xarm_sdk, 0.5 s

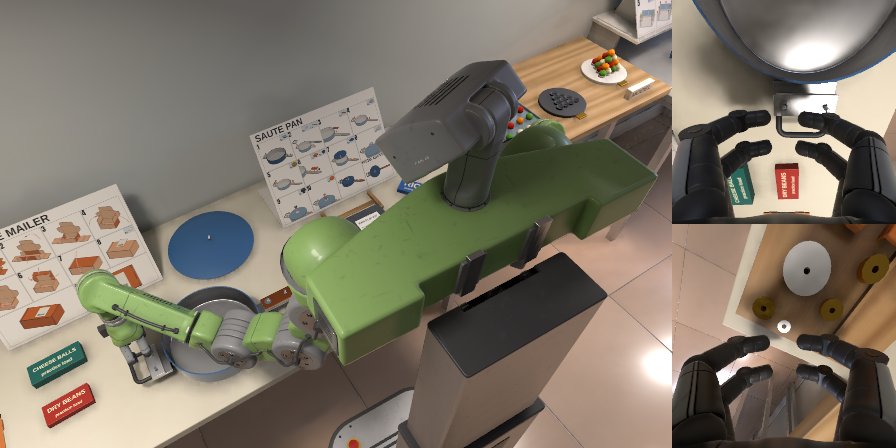R 356 -592 867, 0 0 -100, 86 51 0, 26, tips 18 -21 130, 18 21 131, -18 21 131, -18 -21 131. L 426 560 904, 0 0 -100, -100 -2 0, 26, tips 18 21 131, 18 -21 131, -18 -21 131, -18 21 131. Base. Camera -323 377 2041, 57 -28 -77, -48 -88 -3
right.set_servo_cartesian([356.1, -591.7, 867.1, -179.8, 0.1, 120.8])
right.set_gripper_position(174)
right.move_thumb(18.4, -21.2, 130.4)
right.move_index(18.4, 20.6, 130.6)
right.move_middle(-18.4, 20.8, 130.8)
right.move_ring(-18.4, -20.7, 130.5)
left.set_servo_cartesian([426.2, 559.9, 904.0, 180.0, 0.1, -88.7])
left.set_gripper_position(175)
left.move_thumb(18.0, 21.0, 130.7)
left.move_index(18.4, -21.1, 130.7)
left.move_middle(-18.4, -20.7, 130.6)
left.move_ring(-18.4, 20.7, 130.7)
base.move(0.0, 0.0, 0.0)

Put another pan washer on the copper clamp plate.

right.set_servo_cartesian([355.8, -592.1, 833.0, -179.9, 0.1, 120.8])
right.set_gripper_position(176)
right.move_thumb(18.4, -21.3, 130.4)
right.move_index(18.4, 21.0, 131.3)
right.move_middle(-18.4, 21.7, 130.4)
right.move_ring(-18.4, -21.7, 130.5)
left.set_servo_cartesian([426.2, 560.0, 903.9, 180.0, 0.0, -88.7])
left.move_thumb(18.0, 21.1, 130.8)
left.move_index(18.4, -21.2, 130.6)
left.move_middle(-18.4, -20.8, 130.5)
left.move_ring(-18.4, 20.8, 130.6)
base.move(0.0, -0.1, 0.0)
